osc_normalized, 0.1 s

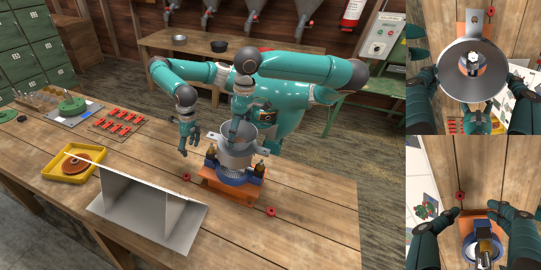R 517 -181 142, -1 0 -100, -100 0 1, 49, tips 0 -34 145, 12 33 147, -12 33 146. L 495 -2 278, 0 0 -100, 100 0 0, 113, tips 0 66 146, 12 -65 147, -12 -64 147. Base. Camera 1025 134 726, -68 -34 -66, -44 90 -1

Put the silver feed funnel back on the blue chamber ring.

[0.000, 0.000, 0.000, 0.000, 0.000, 0.000, 0.21, 0.000, 0.000, 0.000, 0.000, 0.000, 0.000, 0.000, 0.000, 0.000, -0.001, 0.000, -0.046, 0.000, 0.000, 0.000, -0.55, 0.000, 0.000, 0.000, 0.000, 0.000, 0.000, 0.000, 0.000, 0.000, 0.000, 0.000, 0.000]
